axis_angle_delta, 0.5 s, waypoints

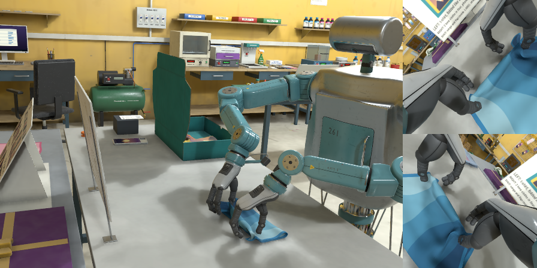R 562 -98 23, -5 0 -100, 99 15 -5, 39, tips 15 20 124, 21 74 125, 4 74 125. L 590 50 24, -5 2 -100, -92 39 5, 39, tips 15 -20 124, 21 -74 126, 4 -74 125. Base. Camera 1287 769 568, -56 -78 -27, -82 57 5

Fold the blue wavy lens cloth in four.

right position: 0.0 0.0 -0.6; rotation: -0.38 -0.80 0.47 0.1; thumb: 0.0 0.0 0.0; index: 0.0 0.0 0.0; middle: 0.0 0.0 0.0
left position: 0.0 0.0 -0.6; rotation: -0.70 -0.71 0.10 0.1; gripper: 3.9; thumb: 0.0 0.0 0.0; index: 0.0 0.0 0.0; middle: 0.0 0.0 0.0
